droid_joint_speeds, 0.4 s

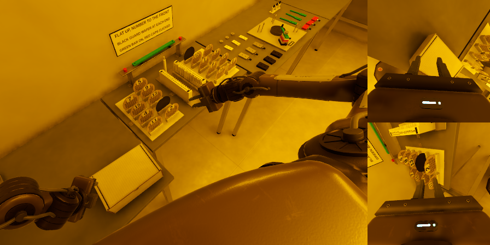R joints 45 75 -78 95 -16 6 -7, 544 -316 187, 58 44 -68, -71 -14 -69, 22. L joints 86 52 -126 126 -43 -43 17, 383 168 173, 39 -5 -92, 68 -66 33, 42. Torso joints 899. Base. Camera 116 -38 797, 49 -26 -83, -47 -88 0

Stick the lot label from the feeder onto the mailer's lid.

[0.00, 0.00, 0.00, 0.00, 0.00, -0.01, 0.00, 0.80, 0.01, 0.02, -0.01, 0.00, 0.01, 0.01, -0.02, 0.62, 0.000, 0.040, 0.060, 0.234]
